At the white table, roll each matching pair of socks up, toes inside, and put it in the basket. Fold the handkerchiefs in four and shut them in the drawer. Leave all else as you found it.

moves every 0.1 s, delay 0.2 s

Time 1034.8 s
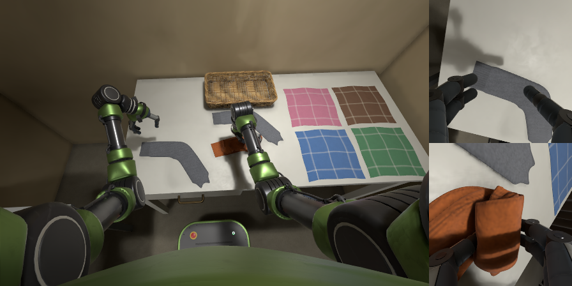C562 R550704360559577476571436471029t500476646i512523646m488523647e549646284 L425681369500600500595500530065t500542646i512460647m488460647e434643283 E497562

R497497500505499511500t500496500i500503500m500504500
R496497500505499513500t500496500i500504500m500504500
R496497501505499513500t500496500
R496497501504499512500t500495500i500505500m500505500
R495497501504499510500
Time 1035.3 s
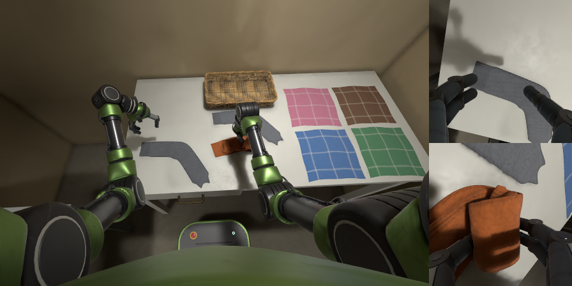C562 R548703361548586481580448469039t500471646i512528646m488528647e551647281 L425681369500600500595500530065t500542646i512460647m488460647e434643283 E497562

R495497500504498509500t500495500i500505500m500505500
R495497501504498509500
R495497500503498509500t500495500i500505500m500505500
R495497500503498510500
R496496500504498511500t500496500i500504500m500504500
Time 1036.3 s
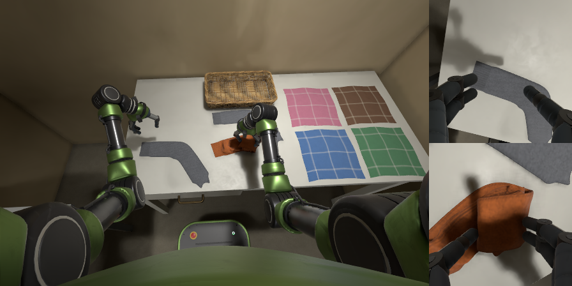C562 R543700362517598494594482469062t500460646i512539646m488539647e555649274 L425681369500600500595500530065t500542646i512460647m488460647e434643283 E497562

R500493499505498516500t500499500i500501500
R500494498505498516500m500501500
R500495498504498513500i500501500
R500496499503498511500
R500497499502498507500
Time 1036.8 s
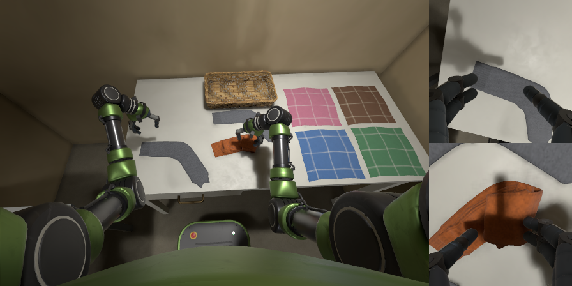C562 R542698362492600502596509472064t500458646i512540646m488540647e558650270 L425681369500600500595500530065t500542646i512460647m488460647e434643283 E497562

R500498499501499504500
hold
hold
hold
hold
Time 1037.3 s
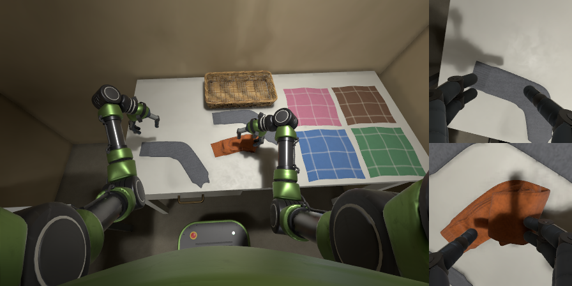C562 R542697362481598505595520474065t500458646i512540646m488540647e559650269 L425681370500600500595500530065t500542646i512460647m488460647e434643283 E497562

R501499500501500501500
R502498501501500502500
R503498503501500503500t500501500i500499500m500499500
R505498505501500504500
R506497507501500505500
R507497508502500505500t500504500i500497500m500497500
R506498508502499506500t500501500i500499500m500499500
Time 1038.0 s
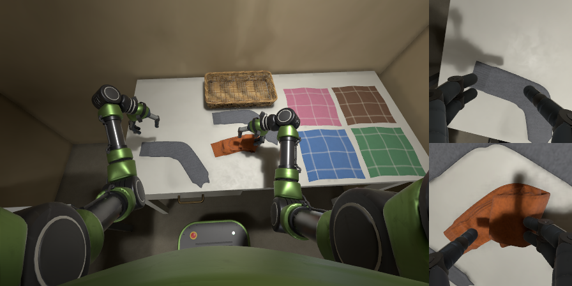C562 R543696364477597506594524475064t500459646i512540646m488540647e560650270 L425681370500600500595500530065t500542646i512460647m488460647e434643283 E497562

R504501507502498505500t500504500i500497500m500497500
R502503506501497505500t500501500i500499500m500499500
R499503504501496504500
R496503503501495503500
R492503501500493502500
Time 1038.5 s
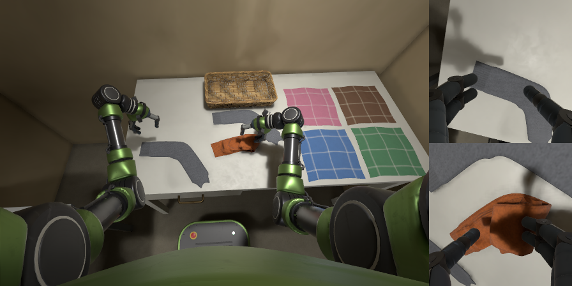C562 R545696367469595508592532478058t500462646i512538646m488538647e561649274 L425681369500600500595500530065t500542646i512460647m488460647e434643283 E497562

R490501500500492501500i500499500m500499500
R489500499500491500500
R489500499500491500500t500501500
R488500499500491500500
R488499498500490500500
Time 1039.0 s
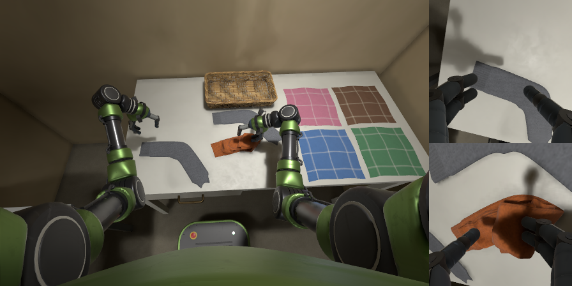C562 R541697368466594504593534488058t500462646i512537647m488537647e562648278 L425681369500600500595500530065t500542646i512460647m488460647e434643283 E497562

R489499497500490500500i500499500
R490499496500490500500
R491500497500492500500
R493500497500493500500
R496499498
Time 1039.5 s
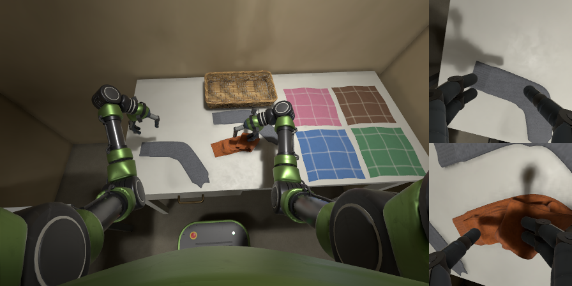C562 R536697367466594499594534503057t500463646i512537647m488537647e561647282 L425681369500600500595500530065t500542646i512460647m488460647e434643283 E497562

R498499498500497500500
hold
hold
hold
R500499499500501500500
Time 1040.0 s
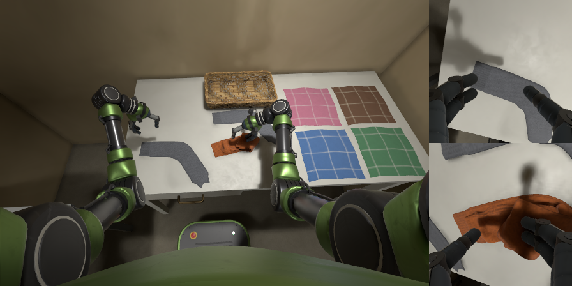C562 R534698367466594497594534508057t500463646i512537647m488537647e560646284 L425681369500600500595500530065t500542646i512460647m488460647e434643283 E497562

R500499499500502500500t500501500
R502498499500504499500i500499500m500499500
R504496499500507497500
R505494499500511496500m500498500
R506493499500514495500i500499500
R507493499500516495500
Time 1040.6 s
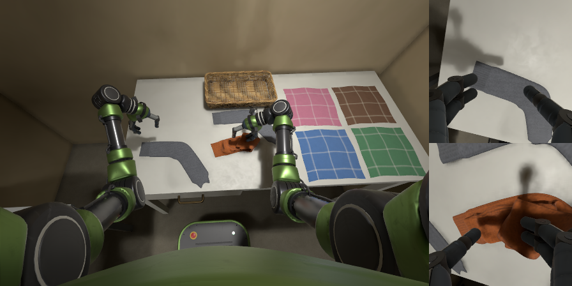C562 R535697367468595499595532502056t500463646i512536647m488537647e560647282 L425681369500600500595500530065t500542646i512460647m488460647e434643283 E497562

R508493498500517494500t500499500m500500499
R507494499500515495500
R506496498500513496500t500497500i500503500m500503500
R505498498500510497500
R505500497499508498500t500496500i500504500m500504500
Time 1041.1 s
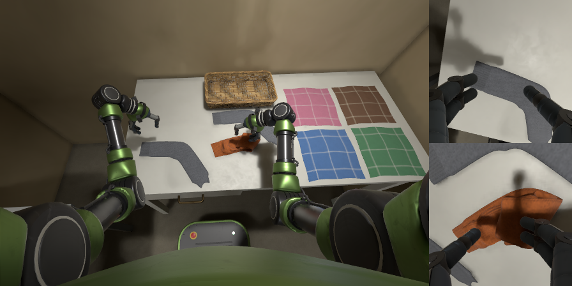C562 R538694367476597505595524479055t500463646i512536647m488535646e559649275 L425681369500600500595500530065t500542646i512460647m488460647e434643283 E497562

R504501498500506498500i500504500m500504500
R504502498500505499500t500496500i500504500m500504500
R503502497500505499500t500496500i500504500m500505500
R503502497500505499500t500496500i500504500
R503502497500505499500t500495500i500505500m500505500
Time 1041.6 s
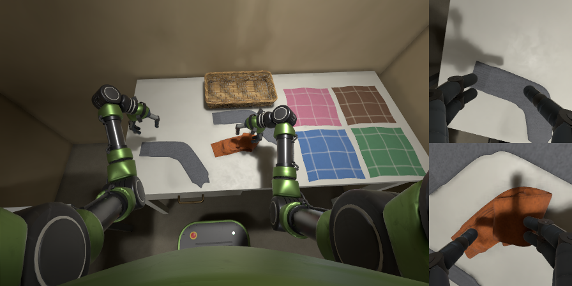C562 R540695366480598507592521468066t500458646i512541647m488541647e559650271 L425681369500600500595500530065t500542646i512460647m488460647e434643283 E497562

R503502497500505499500
R504502497499505499500t500495500i500505500m500505500
R504502497499505499500i500504500m500504500
R503503497500505499500t500495500i500505500m500505500
R503503497500504499500i500504500m500504500
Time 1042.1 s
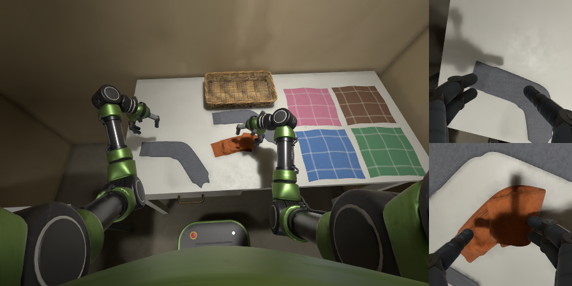C562 R542696365482598508590520461078t500452646i512547647m488547647e559651268 L425681370500600500595500530065t500542646i512460647m488460647e434643283 E497562

R502506497500503499500t500496500i500504500m500504500
R502508498500503500500
R501512498
R501514499
R501516499
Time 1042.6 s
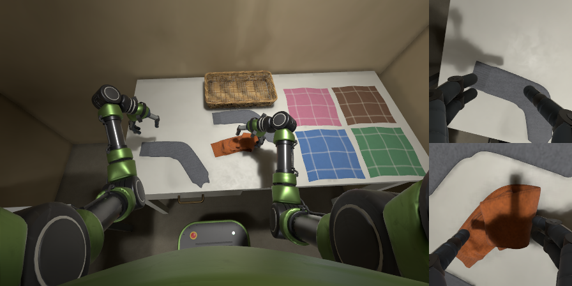C562 R543699365483598508588519456088t500447646i512552647m488552647e558651266 L425681370500600500595500530065t500542646i512460647m488460647e434643283 E497562

R501517498
R501514498
R500511498
R500507499
Ri500501500
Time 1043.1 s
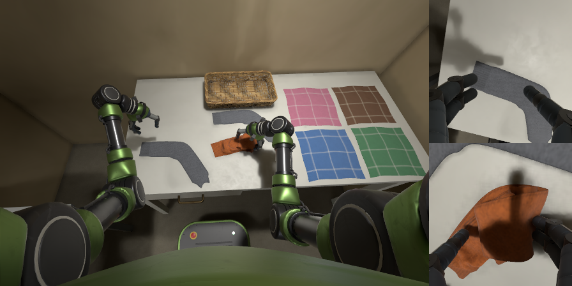C562 R543706364483598509587519455089t500446646i512552647m488552647e558651266 L425681370500600500595500530065t500542646i512460647m488460647e434643283 E497562

R500504499500500500500
hold
R500503499
hold
Ri500502501
